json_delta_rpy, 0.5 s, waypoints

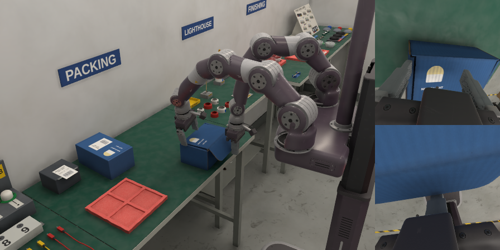R 361 -17 49, 1 0 -100, 0 -100 0, 0. L 547 70 127, 0 -31 -95, 0 -95 31, 93. Base. Camera -187 1233 911, 48 -74 -47, -85 -52 -3

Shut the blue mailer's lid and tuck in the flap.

{"right": {"position": {"x": 18.1, "y": -0.5, "z": 63.4}, "rotation": {"roll": 0.1, "pitch": -0.1, "yaw": 0.1}}, "left": {"position": {"x": -0.3, "y": -0.2, "z": -8.9}, "rotation": {"roll": -1.1, "pitch": -0.1, "yaw": -0.6}, "grip": 1.00}, "base": {"forward": 0.0, "left": -0.1, "turn_left": 0.0}}
